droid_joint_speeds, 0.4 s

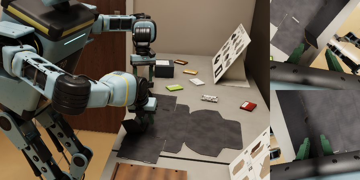R joints 109 29 -102 104 -103 53 -12, 485 -27 39, 13 38 -92, 99 -2 13, 30. L joints 107 51 -83 128 -96 83 18, 405 168 130, 8 -16 -98, -85 -52 1, 60. Torso joints 417. Base. Camera 762 -1033 669, -28 86 -43, 95 32 1

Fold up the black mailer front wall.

[0.00, 0.00, 0.00, 0.00, 0.00, 0.00, 0.00, 0.73, 0.07, -0.01, -0.06, 0.25, 0.03, 0.37, 0.61, 0.46, 0.000, 0.000, 0.000, 0.000]
